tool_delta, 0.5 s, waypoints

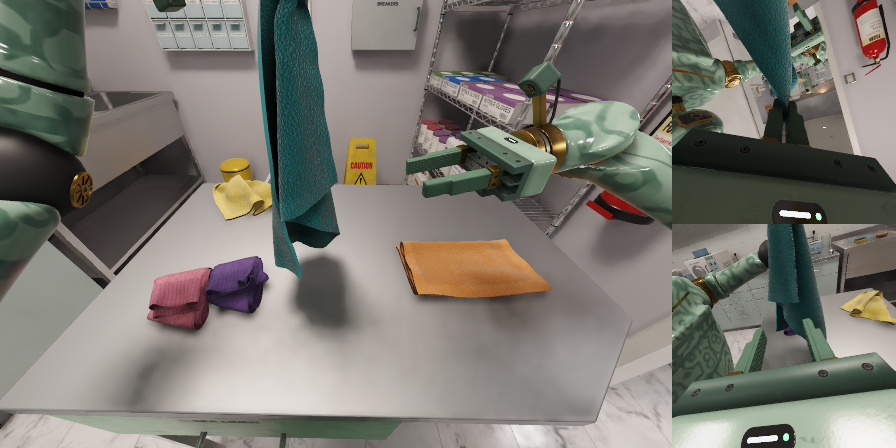R 115 141 267, -98 18 -10, -10 0 99, 50. L -46 -48 271, 86 43 -27, 47 -49 73, 6. Base. Head 0 40. Camera 1220, 0 64 77, 100 0 0

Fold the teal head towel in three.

R499501500507500498500 L503501501503498502499
